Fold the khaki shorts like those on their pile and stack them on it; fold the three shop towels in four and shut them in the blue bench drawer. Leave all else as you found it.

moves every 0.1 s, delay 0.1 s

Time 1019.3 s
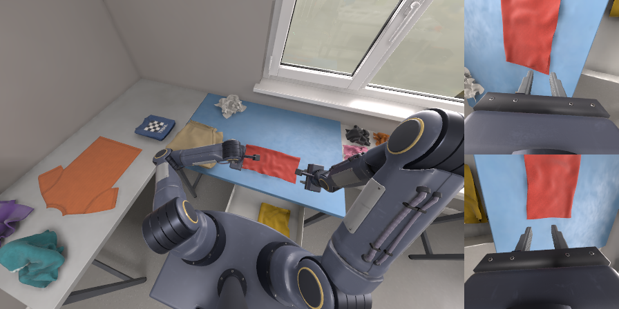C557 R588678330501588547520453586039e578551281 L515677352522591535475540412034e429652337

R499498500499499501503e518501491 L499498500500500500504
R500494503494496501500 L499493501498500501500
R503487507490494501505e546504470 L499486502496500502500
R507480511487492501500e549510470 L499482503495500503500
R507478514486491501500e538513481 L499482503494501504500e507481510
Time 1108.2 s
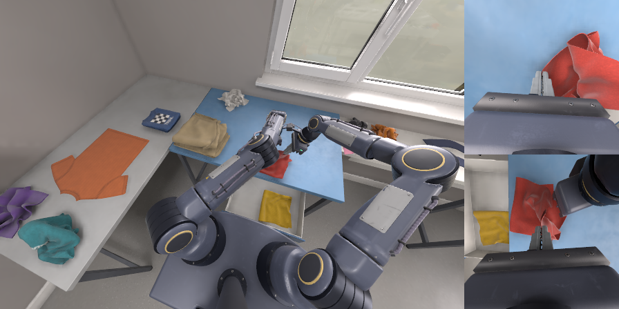C557 R571671362468595506519500598002e611584289 L562692384512599496513495401002e526606318

R505492497500501498500 L491481499504490499500
R505491496499501498500 L491481499503490499500
R504490496499501498500 L491481499502490500500
R504489497500501498500 L492480499502489500500
R504489497500501498500 L492480498501488500500
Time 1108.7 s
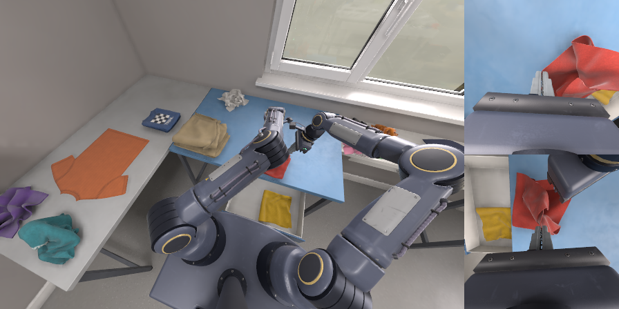C557 R574667360472596506521500598002e610580287 L558682384513599504531500405002e528595311

R504488496500501498500 L491480498500488500500
R503488496499501498500 L490479498500487500500
R504487496499501498500 L490479497500486501500
R504487497500501498500 L490479497500485501500e502492490
R504486496500501498500 L490479496499484501500e502493491
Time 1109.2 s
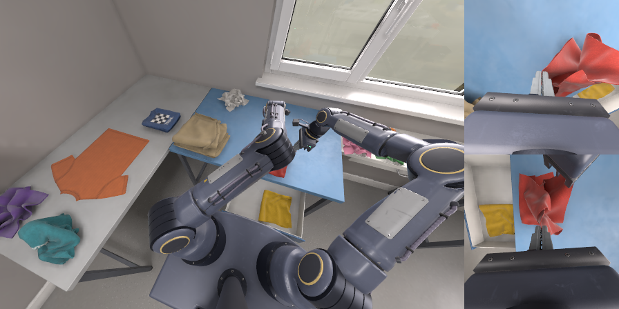C557 R577661358475597506522500597002e610576284 L553671383511599507554500416002e528588306

R504485496499501498500 L490479496499484500500e501492492
R503484496499501498500 L489479496499483501500
R503484496500502497500 L490479496499482501500
R503484495 L490478495499482501500
R503484495499501498500 L490479495499482501500
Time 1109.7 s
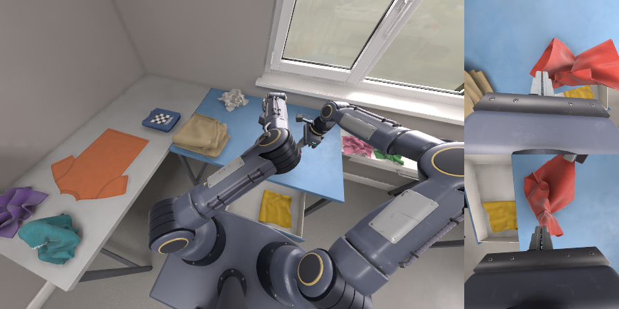C557 R580653357479598506525499597002e608570280 L548660381507599509578500437002e529583301

R503484496499501498500 L491479495499482501500
R503484497499501498500 L491480495499482501500
R502484496500501498500e499496496 L492480494499482500500e501497494
R501484496500501498500 L493481495499483500500
R501485497499501498500 L494482495499484500500
